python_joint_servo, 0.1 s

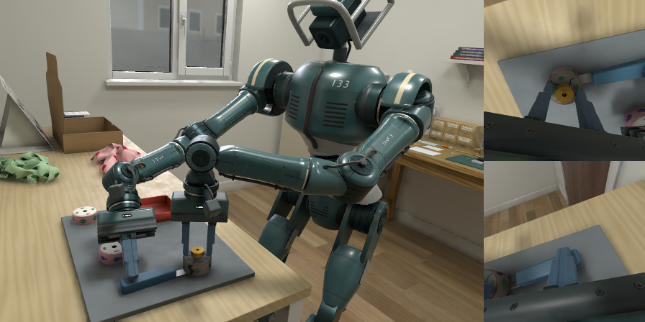R joints 59 6 -39 36 -99 57 -64, 682 -27 849, 33 72 -61, 91 -42 0, 0. L joints 67 2 -63 59 -124 98 97, 550 10 862, 1 0 -100, 75 -67 1, 37. Torso joints 374. Base. Camera 1001 489 1272, -73 -61 -31, -66 75 8
right.servo_j([1.032, 0.109, -0.686, 0.634, -1.727, 0.995, -1.112])
right.gripper.move(0.000)
left.servo_j([1.172, 0.038, -1.103, 1.029, -2.157, 1.711, 1.693])
left.gripper.move(0.037)
torso.move(0.374)
base.move(0.000, 0.000, 0.000)

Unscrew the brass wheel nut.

right.servo_j([1.034, 0.102, -0.690, 0.607, -1.730, 0.997, -1.120])
left.servo_j([1.204, 0.055, -1.162, 1.025, -2.089, 1.677, 1.231])
